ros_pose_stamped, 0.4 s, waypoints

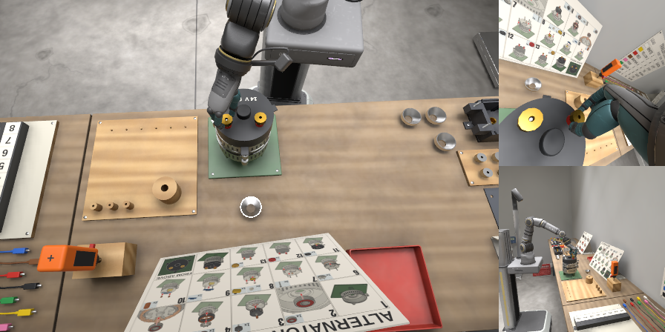R 503 -167 191, -3 3 -100, 85 -52 -5, 11, tips 12 23 104, 12 57 106, 6 37 54. Base. Camera 781 -99 674, -35 -2 -94, -9 100 1
pose: {position: {x: 0.5031, y: -0.1668, z: 0.1907}, orientation: {x: -0.873, y: -0.487, z: 0.006, w: 0.023}}
gripper: {position: 0.0110}
thumb: {thumb_x: 0.0116, thumb_y: 0.0234, thumb_z: 0.1040}
index: {index_x: 0.0122, index_y: 0.0567, index_z: 0.1055}
middle: {middle_x: 0.0055, middle_y: 0.0373, middle_z: 0.0537}
base: {forward: 0.0000, left: 0.0000, turn_left: 0.000}

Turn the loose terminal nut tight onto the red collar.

pose: {position: {x: 0.5047, y: -0.1674, z: 0.1916}, orientation: {x: -0.999, y: -0.044, z: 0.003, w: 0.016}}
gripper: {position: 0.0000}
thumb: {thumb_x: 0.0137, thumb_y: 0.0327, thumb_z: 0.1016}
index: {index_x: 0.0138, index_y: 0.0440, index_z: 0.1020}
middle: {middle_x: 0.0055, middle_y: 0.0378, middle_z: 0.0530}
base: {forward: -0.0003, left: 0.0001, turn_left: 0.000}
